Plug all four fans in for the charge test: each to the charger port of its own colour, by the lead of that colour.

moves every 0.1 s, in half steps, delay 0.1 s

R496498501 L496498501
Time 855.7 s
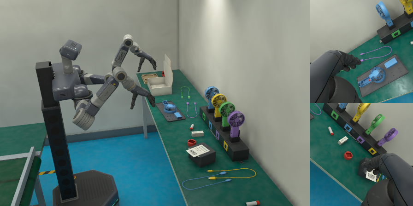C526 R474682620500600500594500533096t515488623i521606624m504606625r487607622l472604602e398682587 L477667732500600500406500467096t515512623i521394624m504394625r487393622l472396602e415682734

R496496501 L496496501
R497488503e502490499 L496488501e500490500
R497478503e502480499 L497478503e500480500
R496468501e502470499 L497470503e500470500
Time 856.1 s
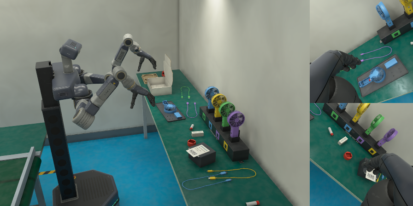C526 R474680621500600500594500533096t515488623i521606624m504606625r487607622l472604602e398681587 L477665732500600500406500467096t515512623i521394624m504394625r487393622l472396602e415680734

R496460501e502462501 L496462501e500462500
R498450501e502454501 L496450501e498450501
R498446501e505452503 L496446501e498446501
R497448503e505454503 L496450501e498450501
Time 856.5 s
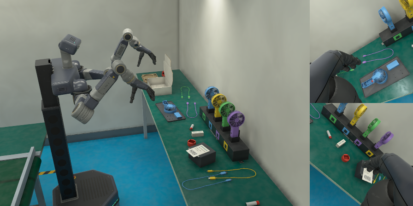C526 R474669620500600500594500533096t515488623i521606624m504606625r487607622l472604602e398670587 L477654732500600500406500467096t515512623i521394624m504394625r487393622l472396602e415669734

R497458503e502460501 L499458502e500458500
R496460501e502464499 L499462502e500462500
R498458501e502460499 L496460501e500460500
R498456501e502458499 L496456501e500458500
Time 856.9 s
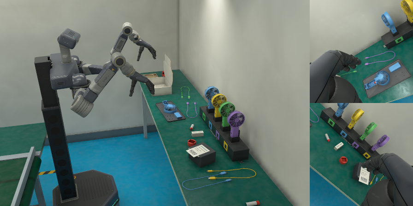C526 R473661620500600500594500533096t515488623i521606624m504606625r487607622l472604602e399664587 L478646733500600500406500467096t515512623i521394624m504394625r487393622l472396602e415662734

R496456501e500458500 L496456501e500456500
R496458501e500460500 L496458501e500460500
R497458503e502460499 L496458501e500460500
R497454503e502456501 L497454503e500454500
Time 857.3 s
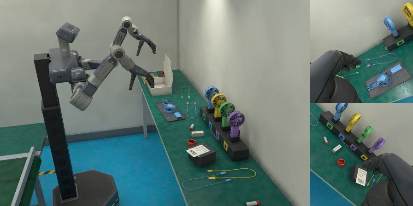C526 R474651620500600500594500533096t515488623i521606624m504606625r487607622l472604602e399652587 L477635732500600500406500467096t515512623i521394624m504394625r487393622l472396602e415650734

R496452501e502456501 L497454503e500454500
R496456501e502458499 L496456501e499458498
R496456501e502458499 L496456501e499458498
R496454501e502458499 L496456501e500456500
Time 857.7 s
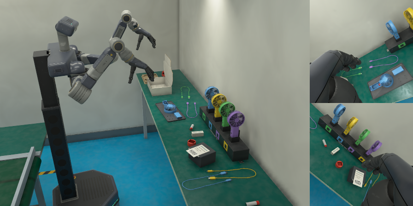C526 R474641620500600500594500533096t515488623i521606624m504606625r487607622l472604602e399642587 L478626732500600500406500467096t515512623i521394624m504394625r487393622l472396602e415640734

R496454501e502456501 L496454501e500456500
R497454503e502456501 L495454504e500454500
R497456503e502458501 L495456504e500456500
R496460501e502462499 L496460501e500462500
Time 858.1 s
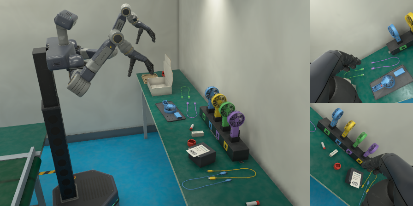C526 R474631620500600500594500533096t515488623i521606624m504606625r487607622l472604602e399632587 L477616733500600500406500467096t515512623i521394624m504394625r487393622l472396602e415631734

R496466501e499466498 L496468501e502470499
R496476501e498474499 L496478501e501480498
R496488501 L496488501
hold
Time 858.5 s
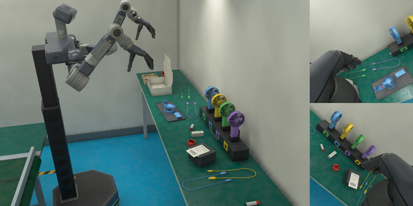C526 R473626620500600500594500533096t515488623i521606624m504606625r487607622l472604602e398627587 L477611732500600500406500467096t515512623i521394624m504394625r487393622l472396602e415626734

hold
L497498503
hold
hold
B501499499
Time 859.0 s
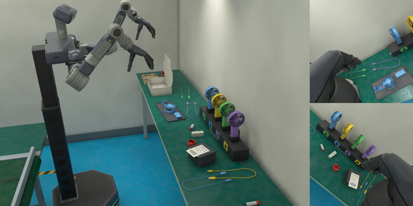C526 R474626620500600500594500533096t515488623i521606624m504606625r487607622l472604602e398627587 L477611732500600500406500467096t515512623i521394624m504394625r487393622l472396602e415626734

B504495496
B509489493
B513483489
B517478486
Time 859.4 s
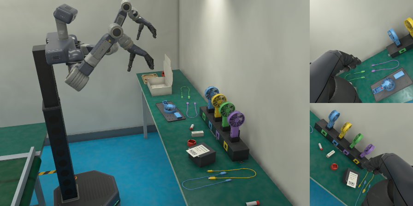C526 R475626617500600500595500531096t515488623i521606624m504606625r487607622l472604602e399627585 L480611729500600500405500468096t515512623i521394624m504394625r487393622l472396602e418626732

B521473482
R499500498 B524468479
B527464476
B531460473
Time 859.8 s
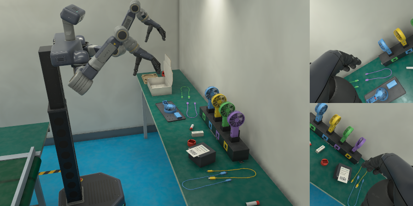C526 R484626600500600500597500526096t515488623i521606624m504606625r487607622l472604602e405627574 L496611712500600500403500474096t515512623i521394624m504394625r487393622l472396602e431626720

B534456471
B535452469
B537449467
B540447465
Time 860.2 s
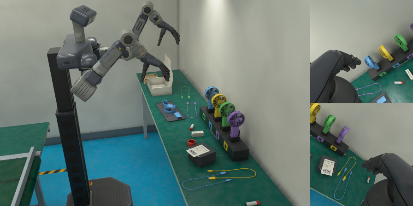C526 R494626574500600500599500517096t515488623i521606624m504606625r487607622l472604602e413627555 L517611683500600500401500483096t515512623i521394624m504394625r487393622l472396602e452626698

B541445463
B542444463
B542443463
B543442462
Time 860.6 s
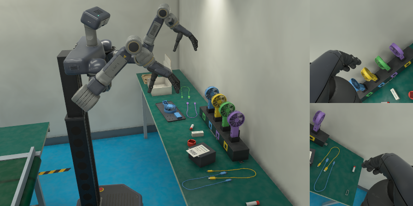C526 R504626539500600500600500506096t515488623i521606624m504606625r487607622l472604602e421627531 L538611646500600500400500494096t515512623i521394624m504394625r487393622l472396602e476626669

B543442462
B542443462
B541445463
B540447465
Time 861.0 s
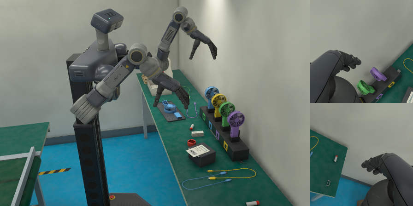C526 R510626503500600500600500494096t515488623i521606624m504606625r487607622l472604602e426627505 L556611605500600500400500506096t515512623i521394624m504394625r487393622l472396602e497626635

B538449467
B536451468
B534455470
B531459473
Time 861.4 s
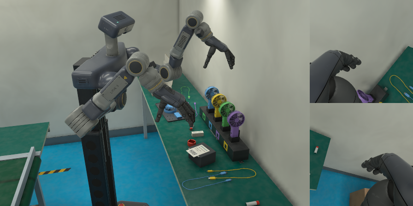C526 R511626472500600500599500484096t515488623i521606624m504606625r487607622l472604602e428627481 L568611568500600500401500516096t515512623i521394624m504394625r487393622l472396602e512626603

B528463475
B525467478
B522472481
B518477485
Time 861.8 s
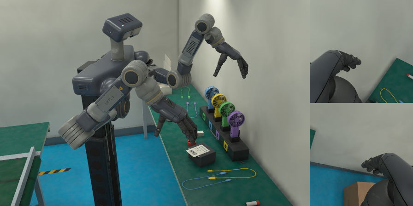C526 R510626449500600500597500477096t515488623i521606624m504606625r487607622l472604602e428627463 L574611541500600500403500523096t515512623i521394624m504394625r487393622l472396602e521626579

B514482488
B509488492
B505493495
hold
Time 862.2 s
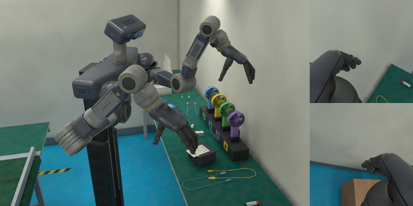C526 R510627438500600500596500474096t515488623i521606624m504606625r487607622l472604602e428627454 L576611528500600501403500526096t515512623i521394624m504394625r487393622l472396602e525626566

hold
hold
hold
hold
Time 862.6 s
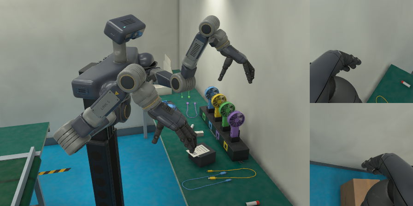C526 R509626439500600500596500474096t515488623i521606624m504606625r487607622l472604602e428627454 L576611529500600500404500526096t515512623i521394624m504394625r487393622l472396602e526626565

hold
hold
hold
hold
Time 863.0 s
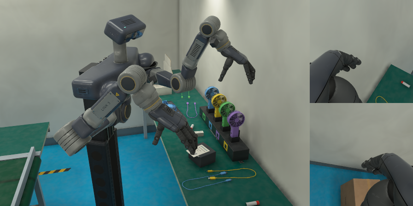C526 R509626438500600500596500474096t515488623i521606624m504606625r487607622l472604602e428627453 L576611528500600500404500526096t515512623i521394624m504394625r487393622l472396602e525626565

hold
hold
Li499500500m500513500r500505501
Li496500500m500539491r500528499l501515506
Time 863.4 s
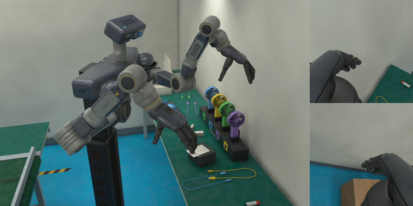C526 R509626438500600500596500474096t515488623i521606624m504606625r487607622l472604602e428627453 L576611528500600500404500526096t515512623i521394624m504397625r487394622l472396602e525626565

Li495500500m501556468r501560478l505546502
Li495500500m502546454r502559452l507563477
Lm502523460r504534448l506547454
Lm501506479l504519458
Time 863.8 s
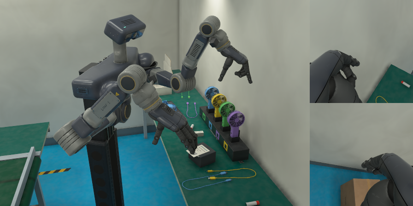C526 R509626438500600500596500474096t515488623i521606624m504606625r487607622l472604602e428627453 L576611528500600500404500526072t515512623i515395624m506455582r490460579l478461583e525626565

Li500499500r500500488l500500480
Lr500499497l500498494
Lr500500499l500499497
Lt500494502i500506502r500500499
Lt500488501i500512501
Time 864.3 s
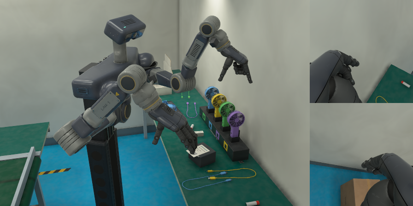C526 R509626438500600500596500474096t515488623i521606624m504606625r487607622l472604602e428627453 L576611528500600500404500526071t515512623i515395624m506456575r490460567l478460561e525626565

Li500512501
Lt500489499i500511496
Lt500491495i500511488
Lt500489489i501513483
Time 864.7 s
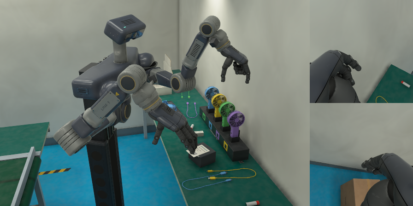C526 R509626438500600500596500474096t515488623i521606624m504606625r487607622l472604602e428627453 L576611528500600500404500526049t515498624i515412624m506456575r490460566l478461560e525626565

Lt501489484i501510487
Lt501490486i501510493
Lt501488492i501509498
Lt501490497i501506499
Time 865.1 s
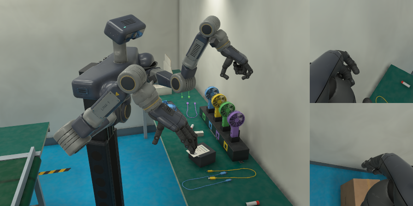C526 R509626438500600500596500474096t515488623i521606624m504606625r487607622l472604602e428627453 L576611528500600500404500526029t517485609i516425608m506456575r490460566l478461560e525626565

Lt500498499i500501499m500500499
Lt500491497i501509496m500500497r500500498l501500498
Lt499500500i500501500m500500499r500500501l501500500
Lt500498501m500500501r500500501
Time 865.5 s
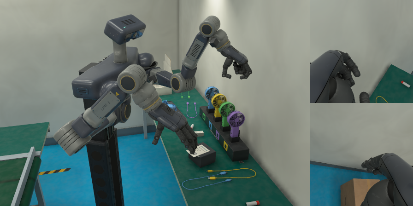C526 R509626438500600500596500474096t515488623i521606624m504606625r487607622l472604602e428627453 L576611528500600500404500526014t517474605i518434605m506456573r490460565l479461559e525626565

Lt501494499i501506499m500500501r500500499l500500499
Lt501500500i500499501m500500501r500499500l500501500
Lr500500501
Lt500504501r500500501l500500501
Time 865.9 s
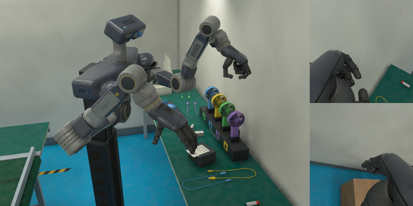C526 R509626438500600500596500474096t515488623i521606624m504606625r487607622l472604602e428627453 L576611528500600500404500526009t517471605i518436606m506457574r490460565l479461559e525626565

hold
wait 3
L495498505
L496498507
hold
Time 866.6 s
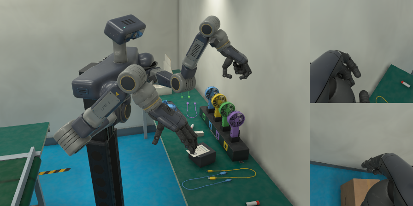C526 R509626438500600500596500474096t515488623i521606624m504606625r487607622l472604602e428627453 L576611529500600500404500526015t517475606i517432608m506457574r490460566l479461560e525626565

L497498505
hold
hold
L499502502500502500500
L504516501503506503500
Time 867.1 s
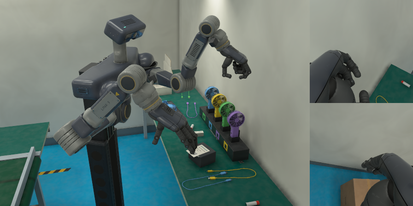C526 R509626438500600500596500474096t515488623i521606624m504606625r487607622l472604602e428627453 L576611529500600500404500526015t517475606i517432608m506457574r490460566l479461560e525626565

L515540500508512506500
L525566501513520509500
L532592503516528512500
L537614506519536517500
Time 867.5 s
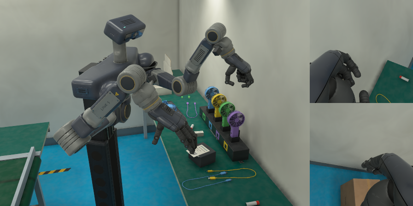C526 R509626438500600500596500474096t515488623i521606624m504606625r487607622l472604602e428627453 L581625529494599510409490540015t517475606i517432608m506457574r490460566l479461560e529633567

L539636512519542522500
L537654521515546525500e531578535
L534670532510550526500
L527680542504550528500
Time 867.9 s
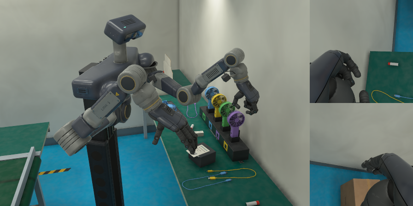C526 R509626438500600500596500474096t515488623i521606624m504606625r487607622l472604602e428627453 L588653532484595525428471563015t517475606i517432608m506457574r490460566l479461560e533645571

L517686551498550530500
L506686559490548530500
L495682564483544528500e502590564
L484672567476538526500e494586566
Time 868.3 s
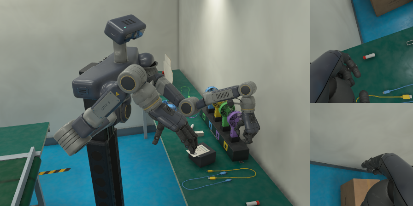C526 R509626438500600500596500474096t515488623i521606624m504606625r487607622l472604602e428627454 L590699545471591529468462587015t517475606i517432608m506457574r490460566l479461560e536671585

L474660568471532523500e485580563
L466646564469526517500e477572558
L463628558468518513500
L460610551470512511500
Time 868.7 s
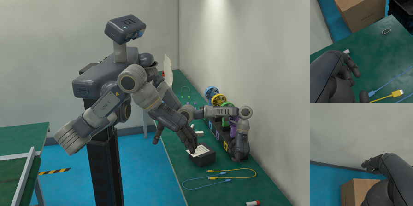C526 R509626438500600500596500474096t515488623i521606624m504606625r487607622l472604602e428627454 L585729556464591518489477597015t517475606i517432608m506457574r490460566l479461560e533684596

L461590544473508506500
L467572537478506502500
L473554529482502501500
L481534520488500501500
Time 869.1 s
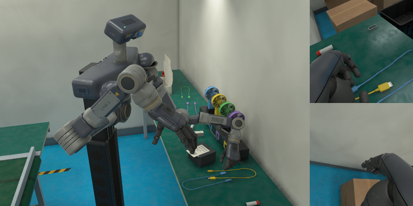C526 R509626438500600500596500474096t515488623i521606624m504606625r487607622l472604602e428627454 L577748564460592502496496600015t517475606i517432608m506457574r490460566l479461560e526694604

L489516512494500502500
hold
L499500502
hold
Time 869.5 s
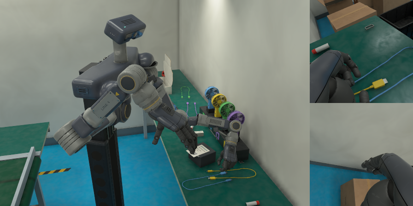C526 R509626438500600500596500474096t515488623i521606624m504606625r487607622l472604602e428627453 L575751566459591498495500600015t517475606i517432608m506457574r490460566l479461560e524696606

hold
hold
hold
L500498500
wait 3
L492506500i500501500
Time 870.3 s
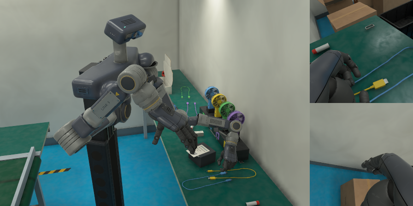C526 R509626438500600500596500474096t515488623i521606624m504606625r487607622l472604602e428627453 L575751566459591498495500600015t517475606i517432608m506457574r490460566l479461560e524696606

L484516496t500495499i500505498m500500499r500500499l500500499
L477526494499500498500t500498500i500502500m500499500r500500499l501500500
L474532491t500494498i501505498m500500499r500500499l501500499
L475536493t500501501i500499501m500500501r500500501l501500500
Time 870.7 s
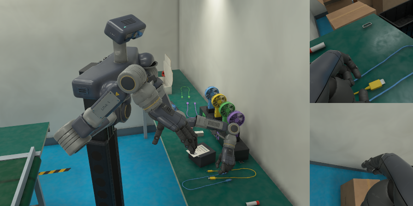C526 R509626438500600500596500474096t515488623i521606624m504606625r487607622l472604602e428627453 L572757564460592498496500600011t517471606i518435607m506456574r490460565l479461559e521699606

L477538494
L484534496l500500501
L491526498
L496520501
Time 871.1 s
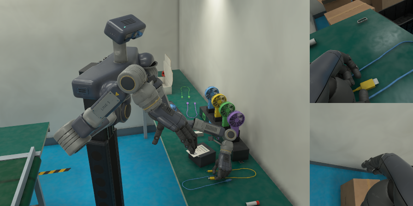C526 R509626438500600500596500474096t515488623i521606624m504606625r487607622l472604602e428627453 L568763563460591498496500600012t517472607i518434608m506457574r490460566l479461560e519700606

L499516502
L499512502
L499508502
L499506502
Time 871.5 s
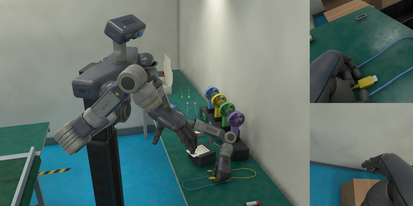C526 R509626438500600500596500474096t515488623i521606624m504606625r487607622l472604602e428627453 L568767563460591498495500600012t518472606i518434608m506456575r490460567l479461560e520699606

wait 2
L497506503
L497508503t499496500i500504500
Li500505500
Lt499495500
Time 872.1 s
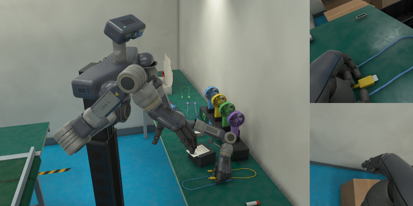C526 R509626438500600500596500474096t515488623i521606624m504606625r487607622l472604602e428627453 L568767563460592498495500600010t519472606i518436607m506457574r490460567l479461560e521699606

Li500504500
Li501504500
Li501504500
Lt499496500i500502500
